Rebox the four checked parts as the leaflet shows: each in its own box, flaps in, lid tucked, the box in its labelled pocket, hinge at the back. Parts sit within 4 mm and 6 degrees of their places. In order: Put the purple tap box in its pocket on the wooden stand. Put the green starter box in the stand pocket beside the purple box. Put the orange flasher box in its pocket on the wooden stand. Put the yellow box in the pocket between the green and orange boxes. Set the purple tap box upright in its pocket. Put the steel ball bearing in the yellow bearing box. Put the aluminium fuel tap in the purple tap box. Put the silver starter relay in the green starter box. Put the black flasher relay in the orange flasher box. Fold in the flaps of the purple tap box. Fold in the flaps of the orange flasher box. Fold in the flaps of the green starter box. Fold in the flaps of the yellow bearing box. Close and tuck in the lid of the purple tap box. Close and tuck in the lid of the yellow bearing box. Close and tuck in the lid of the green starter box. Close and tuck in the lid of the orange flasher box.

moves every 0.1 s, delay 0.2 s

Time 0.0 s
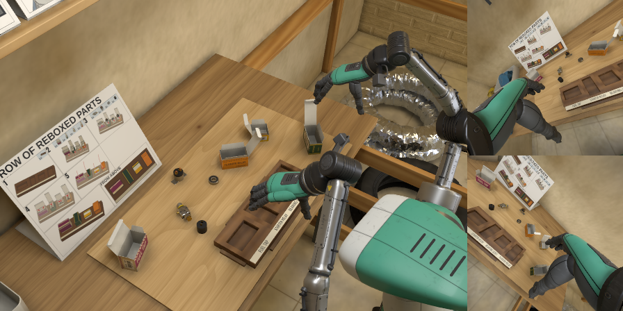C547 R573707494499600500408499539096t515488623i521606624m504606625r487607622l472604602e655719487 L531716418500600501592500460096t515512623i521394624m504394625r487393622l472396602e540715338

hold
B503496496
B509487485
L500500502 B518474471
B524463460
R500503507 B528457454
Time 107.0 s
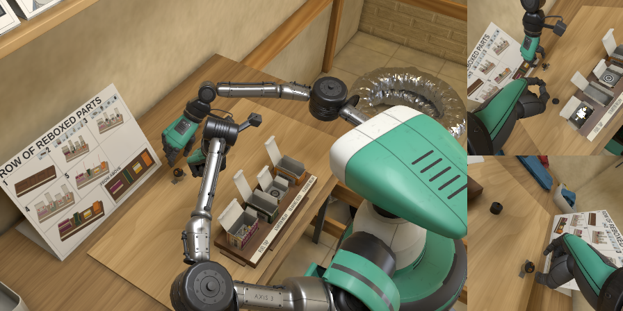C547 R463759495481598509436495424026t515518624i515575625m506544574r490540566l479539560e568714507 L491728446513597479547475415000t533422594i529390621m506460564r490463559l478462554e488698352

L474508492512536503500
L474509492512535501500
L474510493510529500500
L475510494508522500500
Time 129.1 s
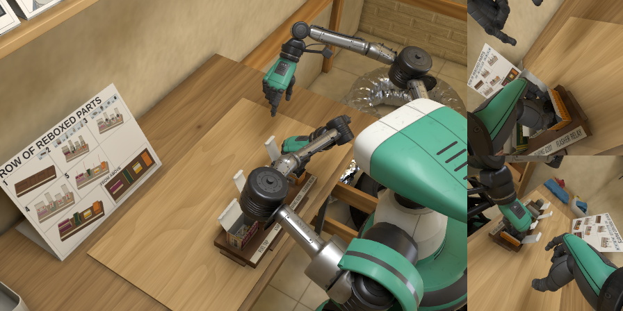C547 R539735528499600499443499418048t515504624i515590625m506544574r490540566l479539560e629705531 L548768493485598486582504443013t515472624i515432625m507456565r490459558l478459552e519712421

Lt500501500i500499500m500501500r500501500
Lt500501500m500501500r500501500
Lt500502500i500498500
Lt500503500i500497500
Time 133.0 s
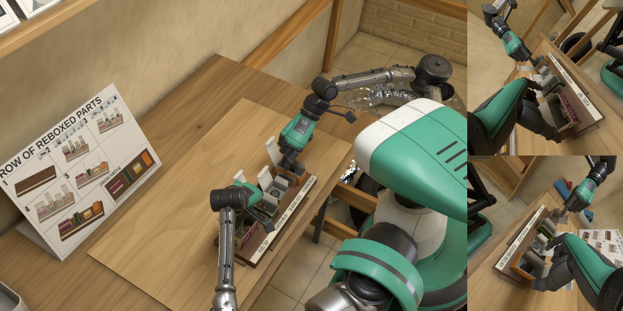C547 R547755492485598509444499417048t515504624i515590625m506544574r490540566l479539560e645712532 L511751438486598511443501418072t515512623i515395624m507456574r490460566l479461560e506721333

hold
R501500500
hold
hold
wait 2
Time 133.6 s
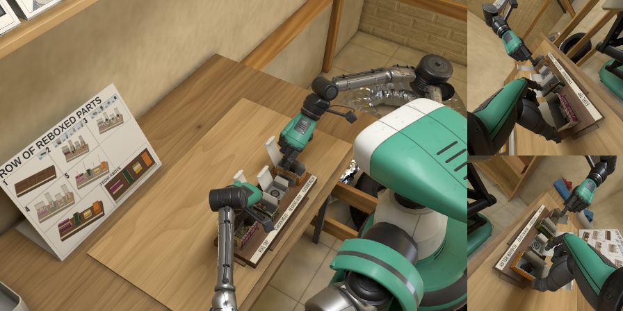C547 R547755492485598509444499417048t515504624i515590625m506544574r490540566l479539560e645712531 L511751438487598511443501418072t515512623i515395624m507456574r490460566l479461560e506721333

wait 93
L498503499504500497500
L496508498507500494500
L496512497508499494500
R500501500 L498514498506499495500
R500507501 L501512501
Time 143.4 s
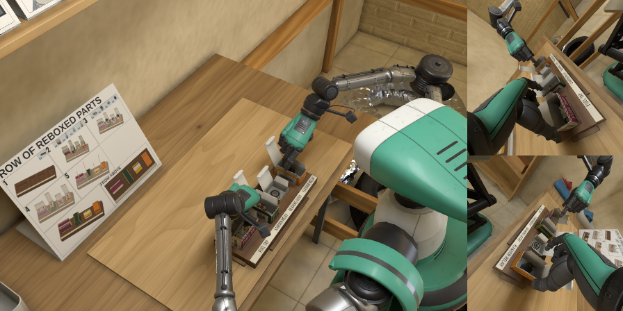C547 R547755492485598509444499417048t515504624i515590625m506544574r490540566l479539560e646712532 L510754438492598518444510418072t515512623i515395624m507456574r490460566l479461560e508723329

R500514503 L503509505
R500517503 L503506506496500503500
R501515502 L502506505493500505500
R501513500 L502504503492500506500e492494513
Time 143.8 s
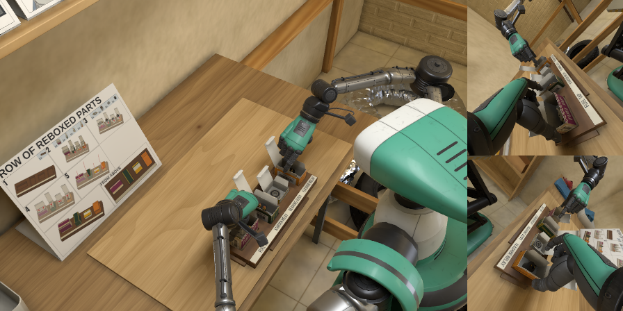C547 R547759493485598509443499418048t515504624i515590625m506544574r490540566l479539560e646713532 L511758439493598519445512418072t515512623i515395624m507456574r490460566l479461560e508724329

R500510500t500502500i500497500 L502504501493500505500t500493502i500508502
Rt500508500i500491500 L500501499t500487502i500514502
Rt500512500i500488500 L499499498498500501500t500485501i500516501
R500498499t500511500i500488500 Lt500489500i500511500
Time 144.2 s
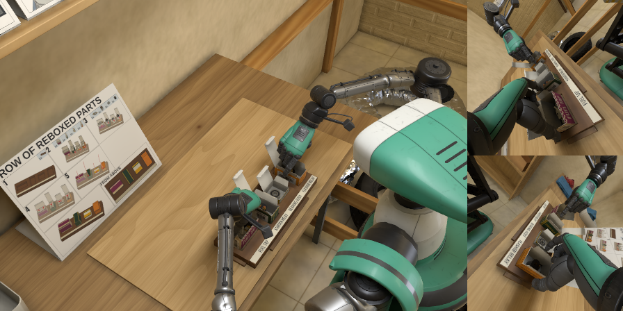C547 R547763493485598509443499418043t515506624i515586625m506544574r490540566l479539560e646715532 L511760440487599510444501417061t515506625i515403626m507456574r490460566l479461560e505722333

Rt500510500i500488500 L500498499t500492499i500503499
R501498500t500509500i500488500 Lt500496500i500503500
Rt500509500i500488500 L500499500t500499500
Rt500510500i500488500 Lt500495500i500507500m500500499r500500499l500500499
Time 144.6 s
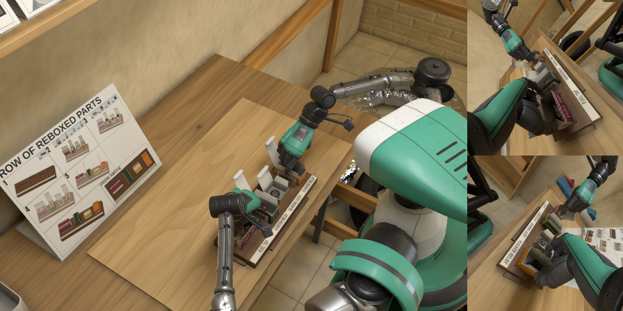C547 R547763493485598509443499418022t515520625i516570626m506544574r490540566l479539560e646715532 L511759439487599509444500417044t515493624i515413625m507456574r490460566l479461560e506722333

Rt500511500i500494500 Lt500499500i500502500m499500500r500499500l500499500
Rt500501499i500497499 Lt500501500
Rt500505498i501492498m500500498r500500498l500500499 Lt500496500i500505500
Rt500504500i500499500m500499500r499500500l500501500 Lt500499500i500501500m500500501r500501500
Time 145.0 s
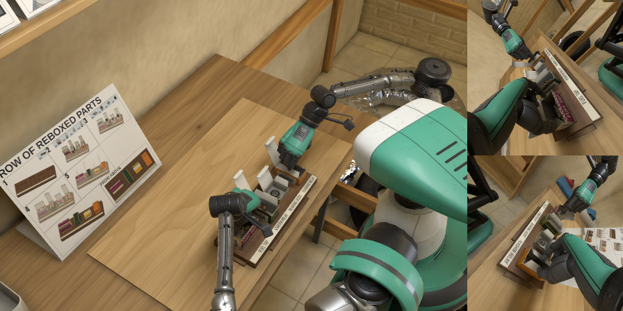C547 R547763493485598509443499418006t515531624i516560625m506544574r490540566l479539560e646715532 L511759439487599509444500417040t515492625i515417625m506456574r490459566l479461559e505722333

Rt500503500i500499500 Lt500499500i500502500l500501500
Rt500505499i500497499m500500497r500501498l500500498 Lt500494500i500504500m501500498r500500498l500500498
Rt500501500i500502500m500501500r501500500l500499500 Lt500496500i500503500m501500497r500500497
Rt500502500i500499500 Li500501500m500500497r500500497l501500497
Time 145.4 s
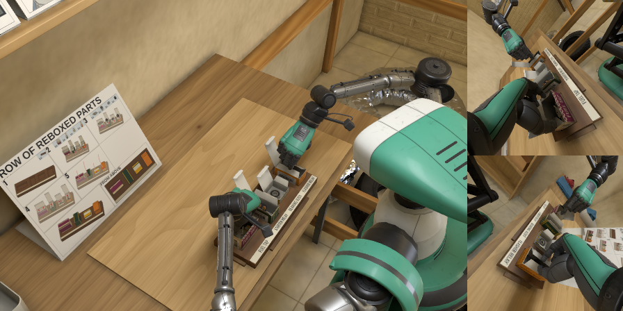C547 R547763493485598509443499418000t515534624i516556625m506543573r490540565l479540559e646715532 L511759439487599509444500417036t515489625i515420625m506456574r490460566l478461559e505722333

Rt499499501i499504501m500500502r500500502 Li500498500m500500497r500499498l501500498
Rt500501500i500499500r499500500 Lt500501500m500500499r500499499
Rt501505499i501495499m500500497r499500497l501501498 Li500498500
R500500500r500500497 Lt500502500i500498500m500500501r500500501l500500501
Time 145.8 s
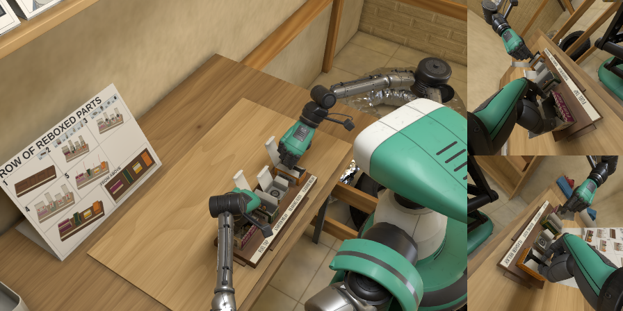C547 R547763493485598509443499418001t515535624i516557625m506544574r490540566l479539559e646715532 L511759439487599509444500417033t515486625i515421625m506456570r490459562l479460556e506722333

R500502500t500503499i500498499m500500497r500500497l501500497 L500502500m500500501
R500504500i500501500m500500498r500500498l500500498 L500504500t500498500i500505500m500500501r500500501
R500505499t499499500i499503500m500500499r500500499l500500499 L500506500t501493499i501509499m500500499r500500499
R500505499t499496501i499505501m500500502r500500502l500500502 L500505500t500498500i500501500m500500503r500501503l500500502
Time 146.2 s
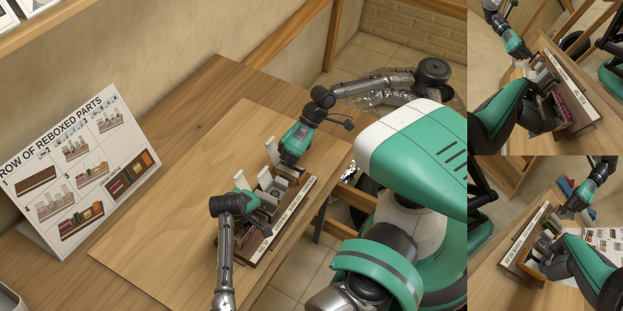C547 R547764493485598509443499418000t516539623i517553624m506544570r490540562l479539556e646715532 L511760439487599509444500417034t515487625i515420625m506456571r490459563l479460557e506722333

Rt500495501i499506501r500501503l500499502 Lt500494500i500503500m500500501r500500501l500500501
R500501500t500496501i499504501m500500502r500501503l500500502 Lt500497500i500501500m500500499r500500499l500500499
Rt500497501m500500502r500500502l500500502 Lt500498500i500501500m500500497
Rt500497501 L500501500t500501500i500498500r500500498
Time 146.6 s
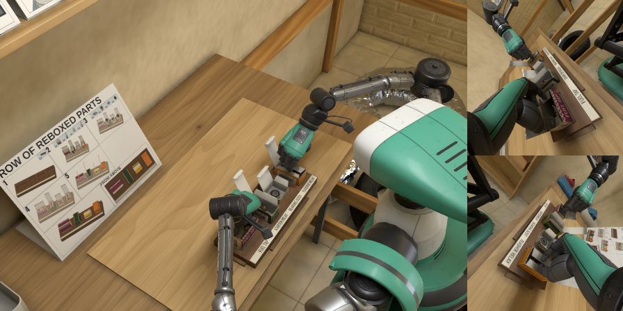C547 R547765493485598509443499418000t515536624i516559625m506544572r490541565l478539558e646715532 L511761439487599509444500417025t515481624i515426625m506456572r490460564l478460558e506723333

Ri500502501 Lt500502500
Rt500497501 Lt500503500i500497500m500500501
Rt500496501 Lr500500501l501500501
Lm500500502
Lr500500502
Ll500500501
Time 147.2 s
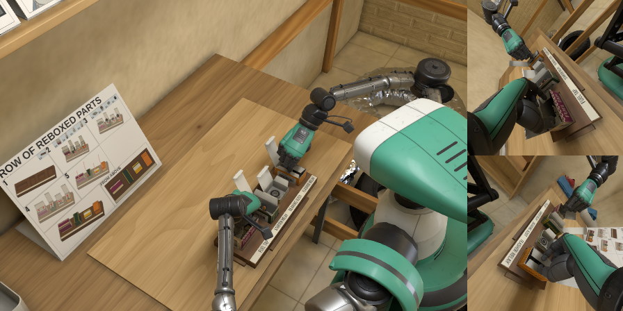C547 R547765493485598509443499418001t515535624i516559625m506544574r490540566l478539559e646715532 L511761439487599509444500417026t515482624i515425625m506456571r490460563l479461557e506723333

Rt500496501i499502501 Lm500500501
Lt500503500
Ri499503500
hold
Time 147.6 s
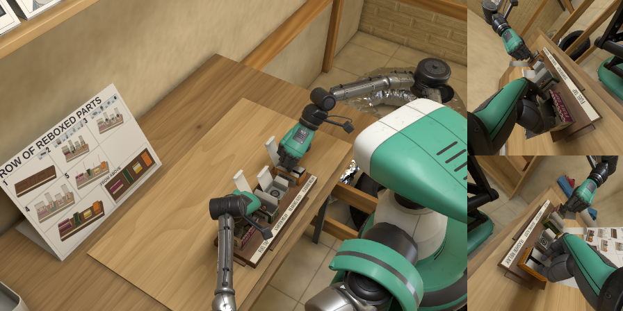C547 R547765493485598509443499418002t515534624i516559626m506544574r490540566l478539559e646715532 L511761439487599509444500417026t515482624i515425625m506456572r490460564l479461558e506723333

hold
hold
hold
Rt501496501 Lr500500501
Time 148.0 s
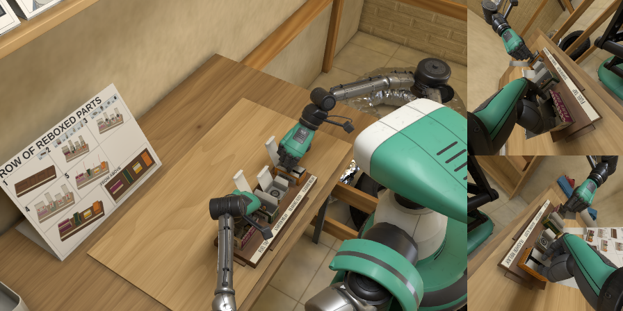C547 R547765493485598509443499418003t515534624i516560625m506544574r490540566l478539559e646715532 L511761439487599509444500417027t515483624i515424625m506456573r490460564l479461558e506723333

hold
hold
hold
hold
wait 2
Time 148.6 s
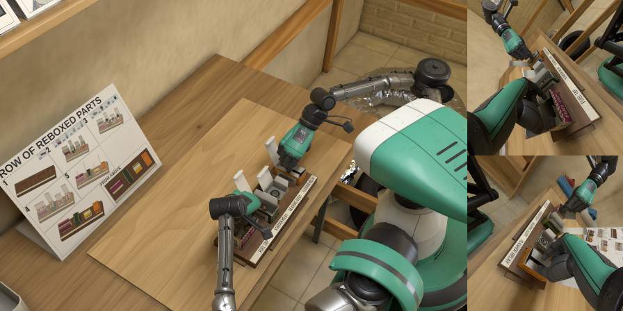C547 R547765493485598509443499418003t515534625i516560625m506544574r490540566l478539559e646715532 L511761439487599509444500417028t515483624i515424625m506456573r490460565l479461558e506723333

hold
hold
Ri500501501
hold
hold
hold
Ri499501500
Rt500497500
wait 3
Rt500498500 Li499498500
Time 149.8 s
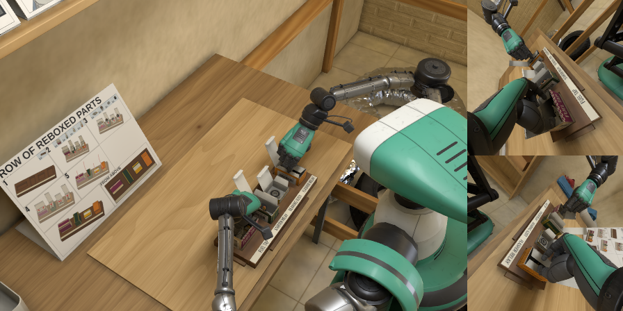C547 R547765493485598509443499418005t515532624i515560626m506544574r490540566l478539559e646715532 L511761439487599509444500417028t515483624i515424625m506456573r490460565l479461558e506723333

hold
R500498501t500499501e501495500 L500495500
R500491501i499500500 L500486500
R501483501t500493501i499507500 L504481506i500498501m500500501l500500501
R502477502t500490500i499512500 L511484515t500504501i500495501
R503477504t500486499i500516499 L520490528t500508500i500492500m500500501
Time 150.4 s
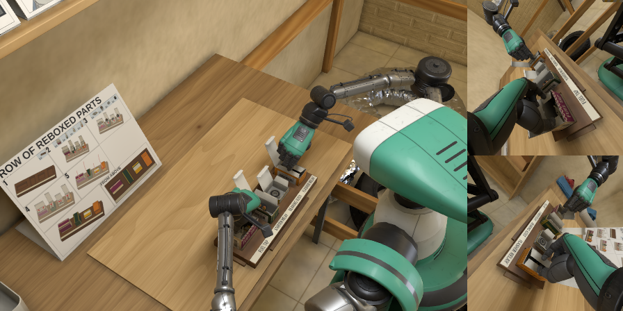C547 R547761493485598509444499417008t515530625i515562626m506544574r490540566l478539559e646713532 L511757440487599509444500417030t515484624i514422625m506456573r490460565l479461559e505722334

R502480505t500484499i500517499 L527493540500501500500t500508500i500493500r500500501
R502487505t500483500i500517500 L529495542e485494544
Rt500482500i500517500 L524498534
L515500521
